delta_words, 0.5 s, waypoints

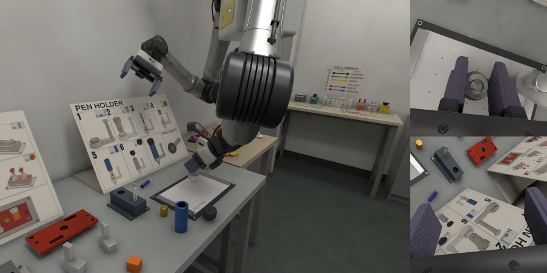R -207 77 757, -13 64 -76, -77 -55 -33, 94. L -22 323 680, -66 70 29, 40 0 92, 25. Base. Camera 418, 2 31 95, 100 -6 0

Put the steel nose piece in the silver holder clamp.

R right 0 L right 0 tipaway 0 open 13 B500500500
